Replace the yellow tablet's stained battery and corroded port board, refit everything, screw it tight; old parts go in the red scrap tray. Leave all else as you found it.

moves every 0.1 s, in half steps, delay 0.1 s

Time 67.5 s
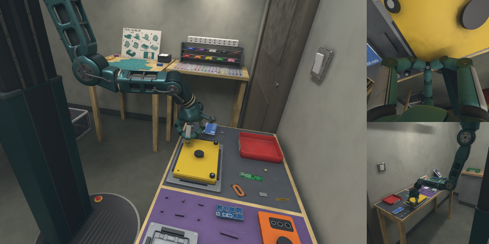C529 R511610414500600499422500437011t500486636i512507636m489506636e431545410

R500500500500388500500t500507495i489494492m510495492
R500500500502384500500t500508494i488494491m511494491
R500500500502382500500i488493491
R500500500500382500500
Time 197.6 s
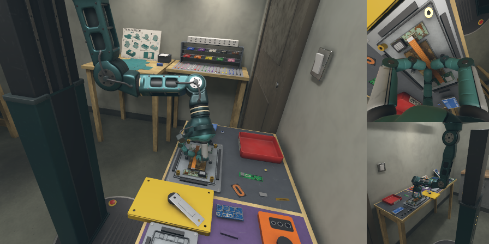C529 R518610386500600500470500595010t500487635i513508635m489506635e446547406

R494490491500510500500
R491492486500518500500
R490498482500522500500
R489500480500524500500
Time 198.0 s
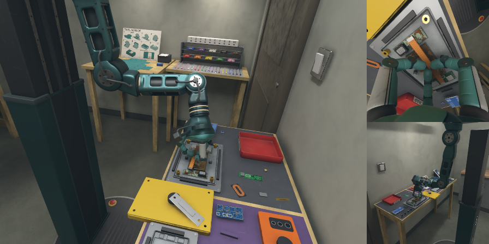C529 R516608383500600500482500598010t500487635i513508635m489506635e447547406

R489500480500524500500
R487500480500524500500
R487500480500524500500
R487500480500524502500
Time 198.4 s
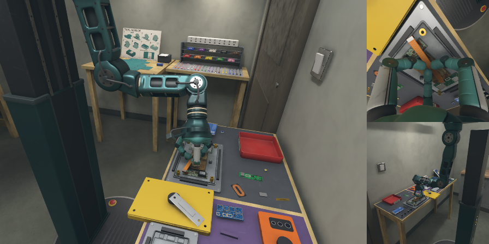C529 R513608379501600501498499600010t500487635i513508635m489506635e447547405

R487498480500524502500
R489498480500524500500
R489500480502524500500
R487500480502526500500
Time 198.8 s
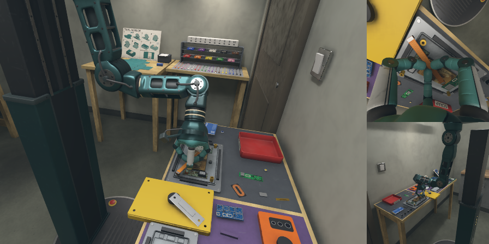C529 R511608375500600501515499599010t500487635i513508635m489506635e449547404

R487500480500526500500
R487500480500524502500
R487500480500524502500
R487500480500524500500
